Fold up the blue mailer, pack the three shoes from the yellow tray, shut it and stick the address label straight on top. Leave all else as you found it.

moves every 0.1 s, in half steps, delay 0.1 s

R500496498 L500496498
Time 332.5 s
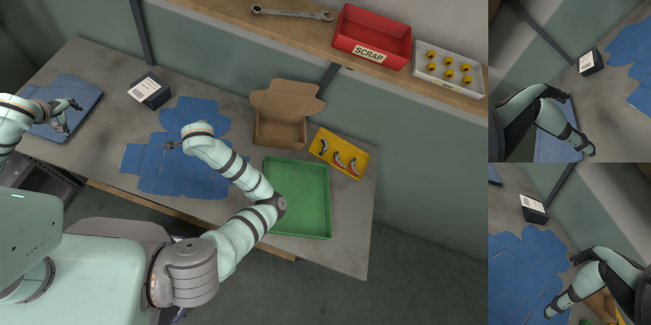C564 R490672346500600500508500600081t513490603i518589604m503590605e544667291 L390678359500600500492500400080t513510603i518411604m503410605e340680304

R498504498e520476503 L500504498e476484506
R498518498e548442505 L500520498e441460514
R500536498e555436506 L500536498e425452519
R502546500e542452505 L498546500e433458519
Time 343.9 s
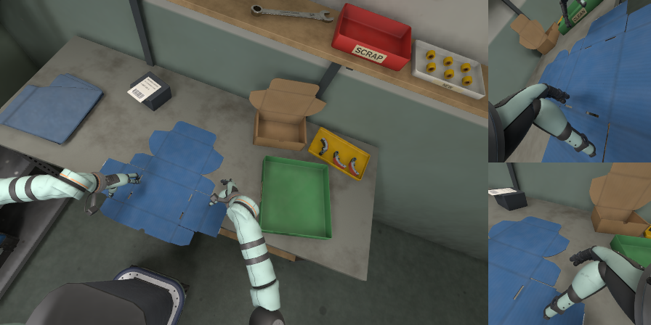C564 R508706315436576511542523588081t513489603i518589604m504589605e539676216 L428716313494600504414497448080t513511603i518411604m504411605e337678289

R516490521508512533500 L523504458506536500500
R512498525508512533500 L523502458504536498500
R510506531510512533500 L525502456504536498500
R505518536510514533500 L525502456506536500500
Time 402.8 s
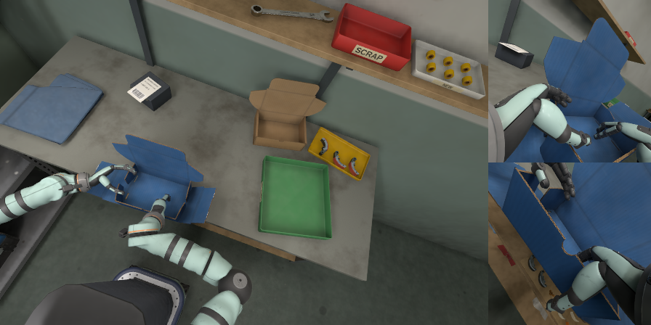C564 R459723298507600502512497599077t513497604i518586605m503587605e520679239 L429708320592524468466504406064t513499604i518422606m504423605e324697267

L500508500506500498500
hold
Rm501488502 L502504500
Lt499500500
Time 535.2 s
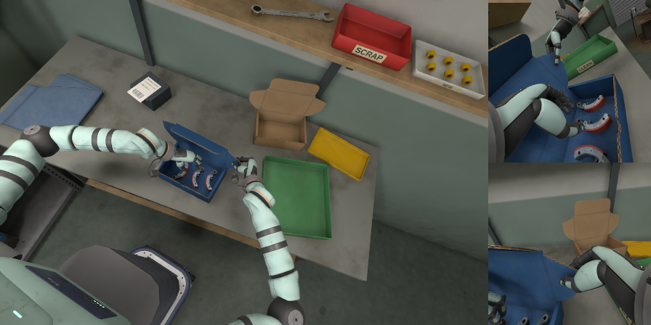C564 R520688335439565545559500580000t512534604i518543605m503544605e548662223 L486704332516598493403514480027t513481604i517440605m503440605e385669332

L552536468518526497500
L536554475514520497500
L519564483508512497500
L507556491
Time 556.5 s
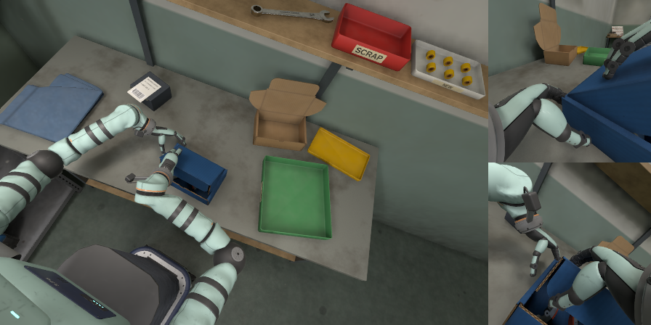C564 R465699337493593535544472585064t512501605i518577606m504578605e516681256 L464716357533572439415495448066t513500605i518421606m504421605e374688324

R497518490502502496500
R495518490500502496500
R493514492492502499500t500504500i500498500m499497500
R493512492484502501500t502508501i500495501m499496501e491496511
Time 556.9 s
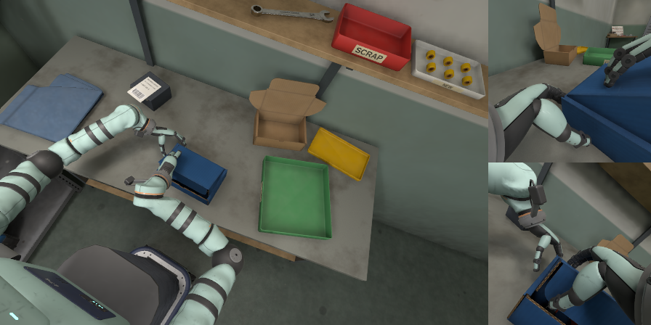C564 R464703335496594534545471585068t511500604i518579605m504582605e514683256 L464716356533572439415495448066t513500605i517421605m504421605e374688324

R496512494476500506500t503508501
R498512494473500512500t502508501m499495501 Li501501501
R498514496471500516500
R498518498473498516500t501507500i500497500m499494500 Li501502500
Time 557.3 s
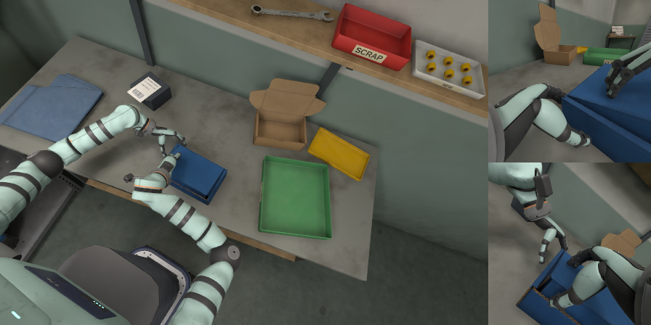C564 R463705334490598518546489588064t512503605i518575606m504583605e513682258 L464716357533572439415495448066t513500605i518421606m504421605e374688324

R500512498483500509500t501508500i500497500
R500506496492500505500t500506500i500499500
Rt500506500i500497500m500492501 Li500501500
R498502496t500506500m500492501
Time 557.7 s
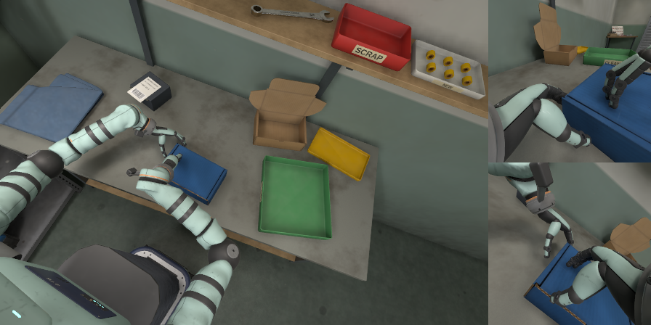C564 R463706334486598511546497589057t513507605i518572606m504582604e512681258 L464716357533572439415495448065t513500605i518422605m504421605e374688324

R497498492t500504500 L498492500t500499500m500503500
R486474473t500501500i500502500m500495501 L481464517502498500500t500494500m500508500
R481448451t499497499i500501499 L462440533506496500500t500490500m500512500
R500450446502502506500i500496499m500495500 L454448533514488501500t500490500m500512500
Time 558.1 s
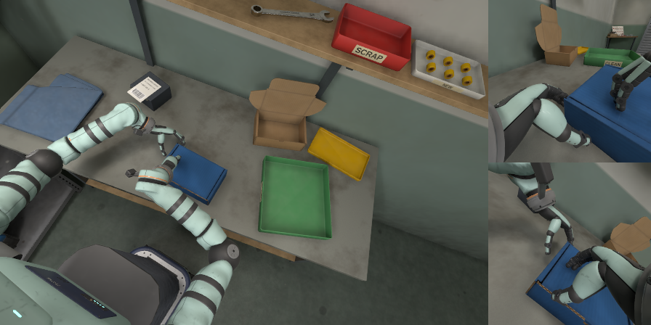C564 R461701328485598510546498589052t513509605i518572606m504575605e513681258 L460710361534573441416496446057t513495605i518423605m504428606e371685326

R531470454507504514500i500491500m500489500 L456470529524480502500t500491500m500512500
R568482471511508519500i500488500m500488500 L460484527528478502500t500491500m500512500
R599488485514510523500t500499500i500495500m500488500 L462486527530476502500t500491500m500506500
R610490492514508525500i500495500m500495500 L462488527530476502500t500490500m500505500
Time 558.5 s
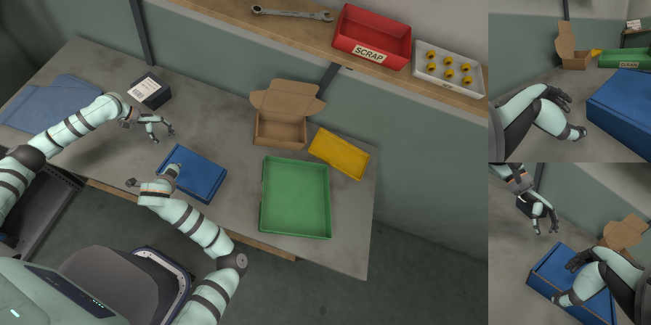C564 R473697322473594519551498586043t512506604i518561606m504563606e524684246 L451705368541583463426507433039t513484605i518423605m504442606e359684324

R610490496514508527500t500503501m499500500 L460490527530476502500t500496499i499506500m500503499
R608490496516510527500t501514500i500491498m500498499e552506416 L458490525530476502500i500502500m500502500
R608490494516510525500t500503500i500499500m500497500e542504419 L458490525530476500500t500498500i500506500e470516478
R608490494516510525500t500505500i500501500 L460490527530476500500t500498500i500510500
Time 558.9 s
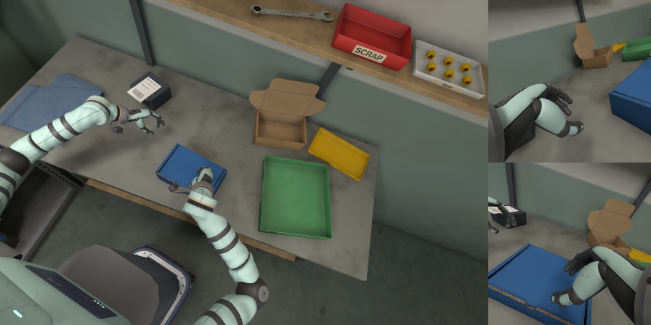C564 R497695322456584531557499582031t513514605i518555605m504560605e536686228 L442704376545589491439523424031t513479604i518426605m504444605e349686320

R600490495516510523500t500505500m500499500 L462492527530476502500i500512500
R562494498509506515500 L462492527530476502500i500512500
R520498499t500506500 L462492527530476502500t500497499i500502499m500501499
Rt500508498i500495498m500497499 L458492529530474502500t501486496i500506498m500504498
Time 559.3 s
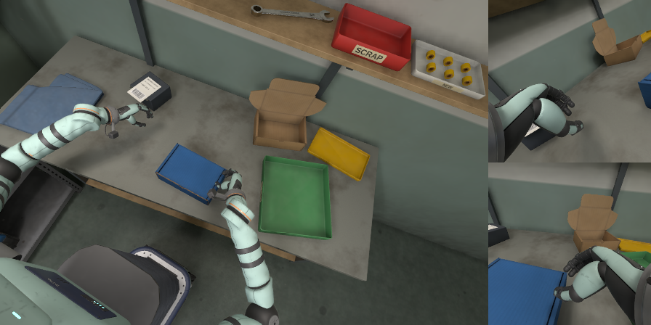C564 R511693322448576539560500580028t513518605i518558605m504559605e539687219 L433703383543588519453540422022t513477604i518440605m504445605e345691314

Rt500502500i500501500m499500500 L458492529530474502500t500500501i500505500m500499500
Ri500501500m500501500 L460494527530476502500t500497500i500505500m500501500
L462492527530476502500t499507502i500498501m500498501
L462492527530474502500t500503500i500499500
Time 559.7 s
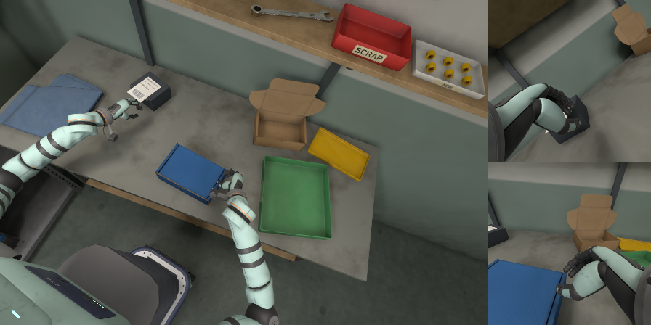C564 R511694322449576539560500580025t513521604i518558605m503558605e539687219 L425701390537582543465555424015t513472604i518444605m504446605e345699308

L462494527532474504500t500504500i500501500
L462494529532474504500t500502500
R500496498 L466494526528476502500
L479496516518486501500
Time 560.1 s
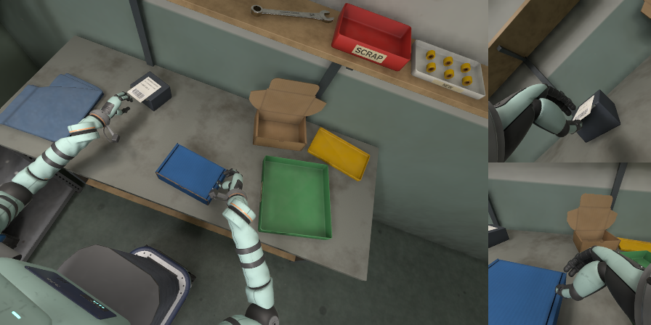C564 R511694322449576539560500580026t513520605i518558605m504559605e539687219 L417700397526570566477571433019t513476604i518444605m504445605e352707300

hold
L498498500502498500500
hold
hold
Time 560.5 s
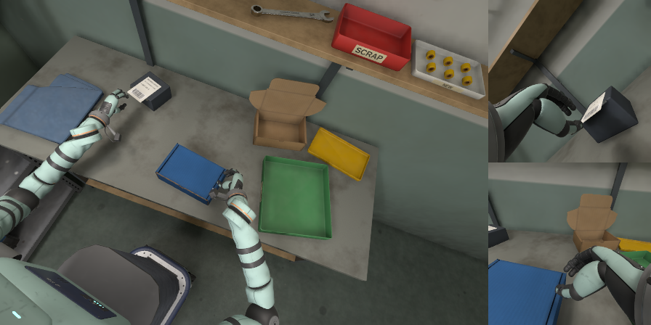C564 R511693322449577539560500580026t513520605i518558605m504559605e539687219 L415700399523567571480575436019t513477604i518444605m504445605e353709299

L509522513510500497500
L518544529518500495500
L520538533514500497500
L516516533
